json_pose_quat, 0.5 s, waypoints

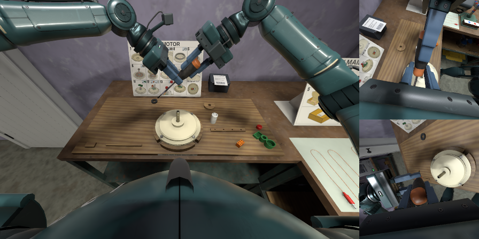R 485 -29 285, 1 71 -71, -1 -70 -71, 30. L 487 3 256, 1 -66 -75, -100 0 -1, 26. Base. Head 0 48. Camera 108 0 465, 67 0 -74, 0 -100 0
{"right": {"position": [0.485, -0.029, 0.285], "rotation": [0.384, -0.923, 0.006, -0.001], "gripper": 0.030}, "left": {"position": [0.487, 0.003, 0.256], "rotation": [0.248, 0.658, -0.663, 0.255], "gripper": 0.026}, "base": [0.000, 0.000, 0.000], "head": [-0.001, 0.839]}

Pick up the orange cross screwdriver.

{"right": {"position": [0.485, -0.030, 0.284], "rotation": [0.383, -0.924, 0.006, -0.001], "gripper": 0.001}, "left": {"position": [0.487, 0.004, 0.256], "rotation": [0.251, 0.657, -0.662, 0.257], "gripper": 0.046}, "head": [-0.002, 0.837]}
